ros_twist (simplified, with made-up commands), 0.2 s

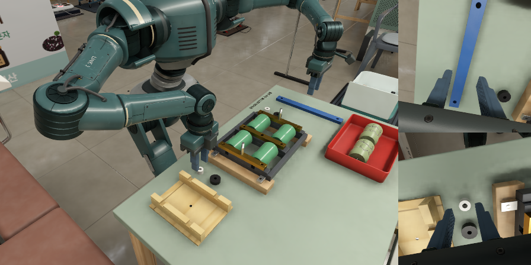R 303 -210 44, 0 0 -100, -7 100 0, 34. L 405 311 95, 0 0 -100, 1 -100 0, 40. Base. Camera 672 -632 600, -52 59 -62, 75 66 -1

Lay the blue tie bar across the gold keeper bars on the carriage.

right_twist: {linear: {x: 0.000, y: 0.000, z: 0.000}, angular: {x: 0.00, y: 0.00, z: 0.00}}
right_gripper: {position: 0.034}
left_twist: {linear: {x: -0.003, y: -0.002, z: -0.048}, angular: {x: 0.00, y: 0.00, z: 0.00}}
left_gripper: {position: 0.040}
cmd_vel: {linear: {x: 0.000, y: 0.000}, angular: {z: 0.00}}
